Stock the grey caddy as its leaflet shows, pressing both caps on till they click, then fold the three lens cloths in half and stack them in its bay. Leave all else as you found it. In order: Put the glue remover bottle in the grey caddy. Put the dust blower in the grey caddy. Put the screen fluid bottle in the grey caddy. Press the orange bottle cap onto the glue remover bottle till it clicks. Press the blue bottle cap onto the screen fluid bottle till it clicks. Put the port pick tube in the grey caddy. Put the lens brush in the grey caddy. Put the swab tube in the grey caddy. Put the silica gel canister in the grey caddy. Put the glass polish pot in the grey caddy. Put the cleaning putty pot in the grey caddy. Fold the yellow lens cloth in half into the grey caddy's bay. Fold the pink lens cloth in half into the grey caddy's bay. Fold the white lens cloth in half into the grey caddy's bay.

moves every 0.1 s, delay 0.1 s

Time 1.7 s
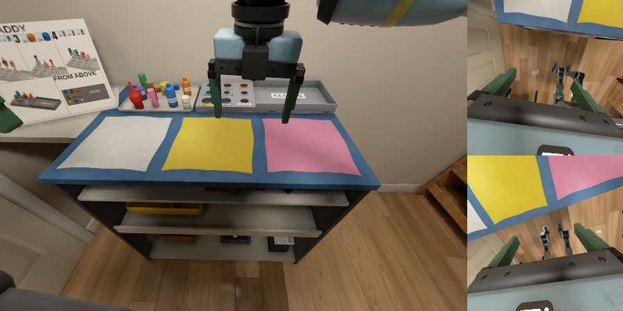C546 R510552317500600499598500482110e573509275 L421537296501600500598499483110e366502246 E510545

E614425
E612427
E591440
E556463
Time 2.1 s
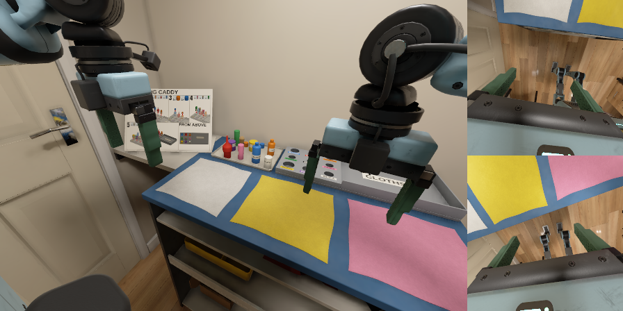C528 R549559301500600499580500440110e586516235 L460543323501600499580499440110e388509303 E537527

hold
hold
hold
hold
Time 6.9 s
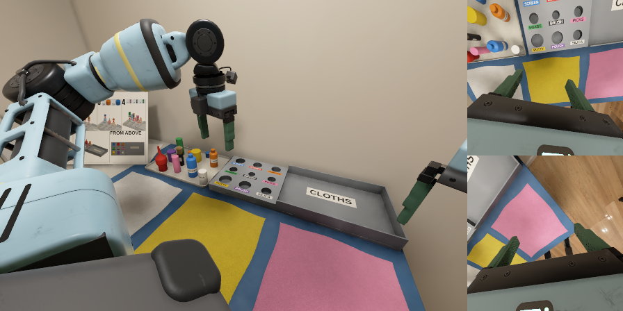C531 R569558282500600499557500418110e584515207 L487556357505600505571500430086e412522339 E555530

L496518537503493498500
L496518537502493498494
L495518537502493498500
L495518537503493498495
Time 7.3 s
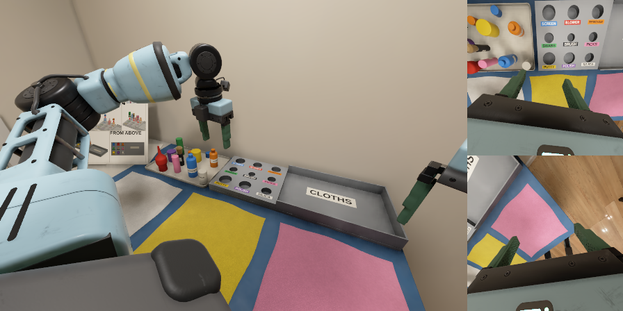C531 R569558282500600499557500418110e584515207 L485565373507599509578500438074e412529341 E555530

L495518536503493498500
L495518536503493499494
L495518537503493498500
L496517537503493498495
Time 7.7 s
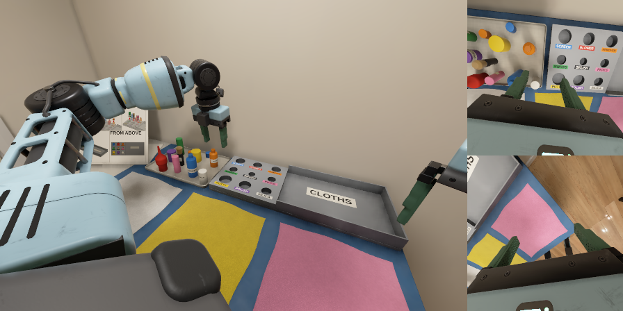C531 R569558282500600499557500418110e584515207 L482573389508599514585501447063e413531342 E555530

L496517535503493498500
L496516532503494498500
L497512524502496499500
L499507515501497499500
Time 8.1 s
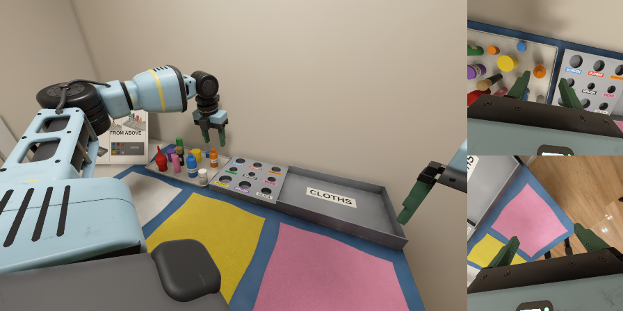C531 R569558282500600499557500418110e584515207 L480581404509598518589500455058e416531344 E555530

L500503507
L500500502500500500497
L500499500500500500497
hold
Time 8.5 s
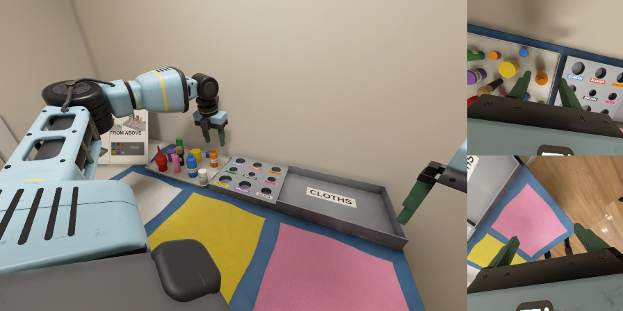C531 R569558282500600499557500418110e584515207 L480582407509598518590500457055e418530345 E555530

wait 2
L499503499
L498507498
L497513497
L496517497
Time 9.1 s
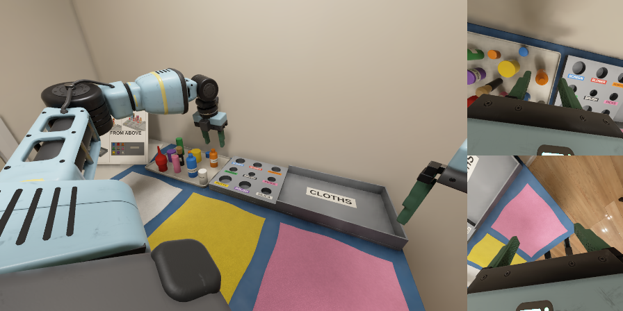C531 R569558282500600499557500418110e584515207 L480583406509598519590500457055e418531345 E555530

L497520498
L498521498
L499521499
L500519500
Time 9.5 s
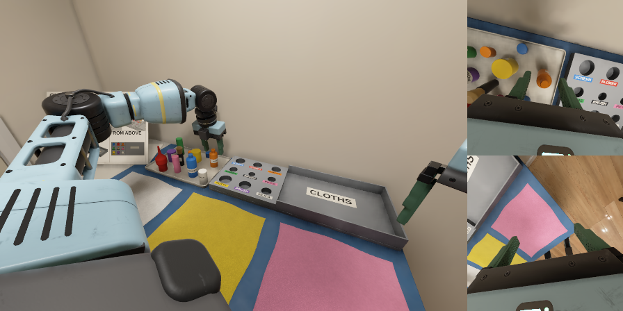C531 R569558282500600499557500418110e584515207 L478591405509598519590500457055e415536345 E555530

L500514500
L500509500
hold
hold
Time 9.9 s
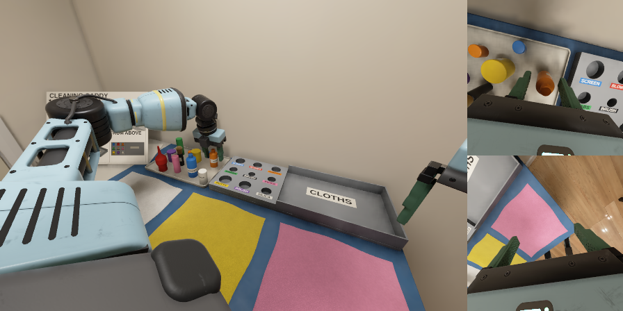C531 R569558282500600499557500418110e584515207 L478598405509598519590500457055e415538345 E555530

hold
L500500500501500500496
hold
L500500500500500500496
